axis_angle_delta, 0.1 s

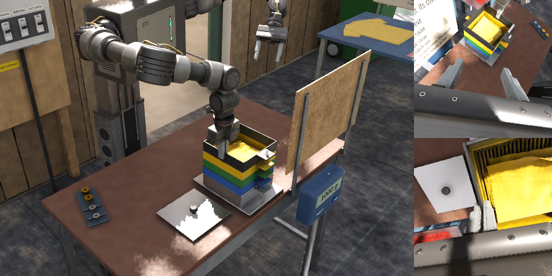R 536 -164 194, 0 0 -100, 17 99 0, 4. L 487 209 399, 20 -67 -71, -96 -28 0, 71. Base. Camera 1163 -1184 1049, -47 69 -55, 82 57 1

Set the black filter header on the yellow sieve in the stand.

right position: 0.0 0.0 0.0; rotation: 0.98 0.17 0.05 0.1; gripper: 1.8
left position: 0.0 0.0 0.0
base: 0.0 0.0 0.0
